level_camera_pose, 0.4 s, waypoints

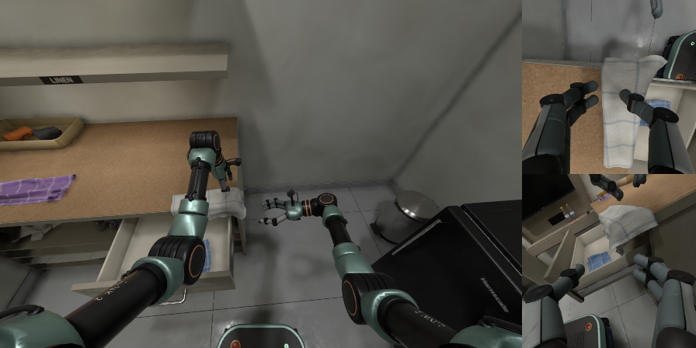R 12 665 394, -96 27 4, 13 36 92, 69, tips 0 -44 145, 12 43 146, -12 43 146. L -132 600 488, 13 98 14, 10 13 -99, 30, tips 0 24 146, 12 -24 147, -12 -23 147. Base. Head 0 48. Camera 1465, 0 74 67, 100 0 0
R503666348404527504513536592069t500500500i500500500m500500500 L467650372513598514510513401030t500500500i500500500m500500500 B500500500 E500500

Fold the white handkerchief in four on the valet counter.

R503666348404527503513536592070i500501500 L471662375510599505509504400030t500501500m500500499
